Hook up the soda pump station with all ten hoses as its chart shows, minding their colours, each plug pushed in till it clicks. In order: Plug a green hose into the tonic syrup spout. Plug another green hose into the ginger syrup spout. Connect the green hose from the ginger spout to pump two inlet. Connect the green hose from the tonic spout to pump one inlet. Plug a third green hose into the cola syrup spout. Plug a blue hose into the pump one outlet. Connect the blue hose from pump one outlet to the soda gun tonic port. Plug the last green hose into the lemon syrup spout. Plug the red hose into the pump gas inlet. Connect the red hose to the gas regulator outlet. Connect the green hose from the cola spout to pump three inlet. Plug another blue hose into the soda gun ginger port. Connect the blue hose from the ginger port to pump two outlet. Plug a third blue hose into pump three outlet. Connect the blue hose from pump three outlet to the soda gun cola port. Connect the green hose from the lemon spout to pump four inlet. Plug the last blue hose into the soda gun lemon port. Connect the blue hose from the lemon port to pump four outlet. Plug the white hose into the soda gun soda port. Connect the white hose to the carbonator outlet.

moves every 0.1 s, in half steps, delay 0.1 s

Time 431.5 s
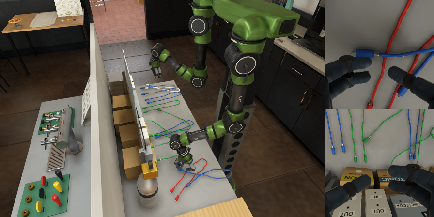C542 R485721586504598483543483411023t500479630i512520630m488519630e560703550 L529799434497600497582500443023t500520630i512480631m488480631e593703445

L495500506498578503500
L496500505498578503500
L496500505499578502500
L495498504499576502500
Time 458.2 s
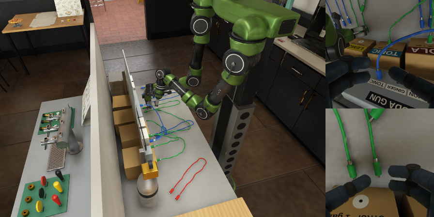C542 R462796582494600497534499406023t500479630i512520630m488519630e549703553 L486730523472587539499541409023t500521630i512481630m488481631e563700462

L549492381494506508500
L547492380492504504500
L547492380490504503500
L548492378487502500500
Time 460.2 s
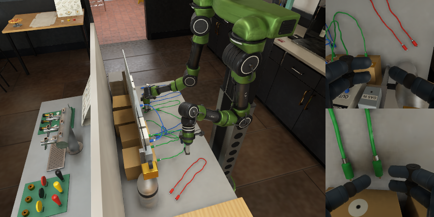C542 R460799582493600498534500406023t500479630i512520630m488519630e546703554 L527723416494598520508521402023t500521630i512481630m488481631e601701454

L544492377
L544492377496502499500
L546492379496502499500
L540492389496504499500
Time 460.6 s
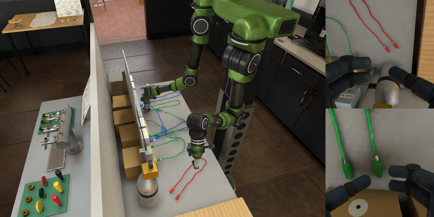C542 R461799582493600498534500406023t500479630i512520630m488519630e546703554 L535722395495598519506519402023t500521630i512481630m488481631e592702455

L534494407
L524496440
hold
L505498491
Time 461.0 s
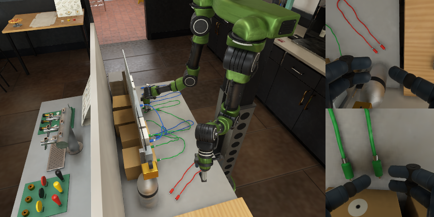C542 R461799581493600498534500406023t500479630i512520630m488519630e546703554 L540721382495598518505518402023t500521630i512481630m488481631e586703452

L501498498498500499500
hold
R500502500500498500500 L502500501
R502516504499492502500
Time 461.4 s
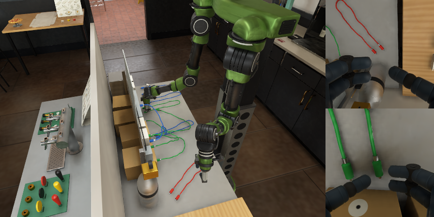C542 R461799582493600498534500406023t500479630i512520630m488519630e546703554 L540721382496598518505518402023t500521630i512481630m488481631e586703451

R502532507499486502500
R504542508499486502500
R502540507500488500500
R502534504
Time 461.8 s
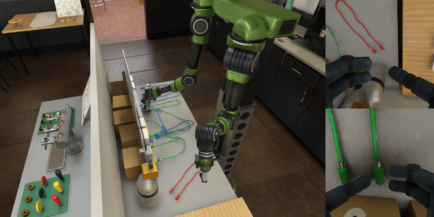C542 R461806583493600496541500409023t500479630i512520630m488519630e543703554 L540721382496598518505518402023t500521630i512481630m488481631e586703451

R502528501
R503518500
hold
hold
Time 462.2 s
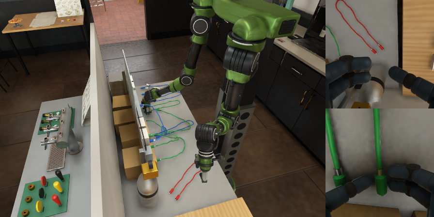C542 R461809583493600497542500409022t500480629i512520630m488519630e540702555 L540721382496598518505518402023t500521630i512481630m488481631e586703451

Rt500502501i500497500m500497500
Rt500504501i500495500m500495500
hold
Rt500504501i500495500m500495500
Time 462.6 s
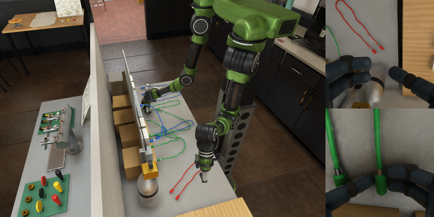C542 R460809583493600497542500409016t500483629i512516630m488516630e540702555 L540721382496598518505518402023t500521630i512481630m488481631e586703451

Rt500504501i500496500m500495500
Rt500499501i500496500m500501500
Rt500501500i500499500m500498499
Rt500509494i500494496m500492495
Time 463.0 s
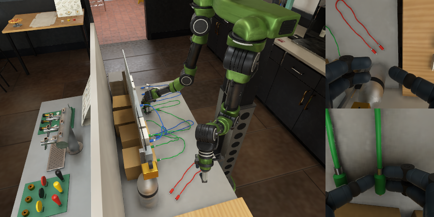C542 R460809583493600497543500409012t500485629i512513631m488514631e540702555 L540721382496598518505518402023t500521630i512481630m488481631e586703451

Rt500516489i500489493m500486492
Rt500518487i500487492m500485491
Rt500516489m500485492
hold
